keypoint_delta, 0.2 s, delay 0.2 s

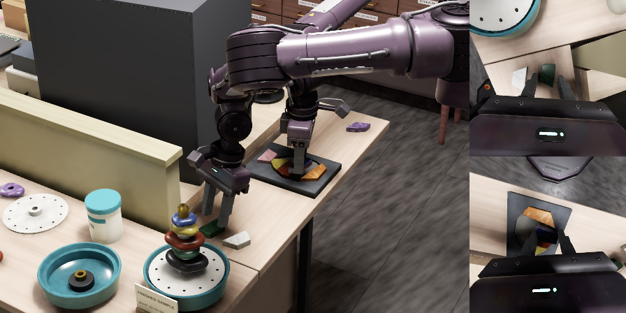R 133 951 1428, 0 100 0, -21 0 -98, 42. L -51 966 1261, -19 97 -15, -65 -1 76, 40. Base. Camera 1007, -1 55 84, 100 1 0

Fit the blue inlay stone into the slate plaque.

R502505500498500495499500504 L500502500500501500500501501 B500500500
